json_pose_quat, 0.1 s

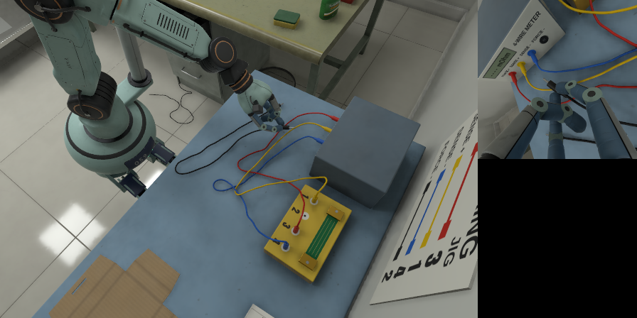R 502 223 77, 67 11 -73, -68 -31 -67, 16, tips 0 29 102, 9 1 145, -10 1 146. Base. Camera 723 -209 744, -33 37 -87, 81 58 -6
{"arm": {"position": [0.502, 0.223, 0.077], "rotation": [0.255, -0.765, 0.529, -0.263], "gripper": 0.016, "thumb": [0.000, 0.029, 0.102], "index": [0.009, 0.001, 0.145], "middle": [-0.010, 0.001, 0.146]}, "base": [0.000, 0.000, 0.000]}

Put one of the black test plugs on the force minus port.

{"arm": {"position": [0.527, 0.219, 0.066], "rotation": [0.210, -0.732, 0.598, -0.253], "gripper": 0.001, "index": [-0.001, 0.000, 0.140], "middle": [0.000, 0.000, 0.141]}}
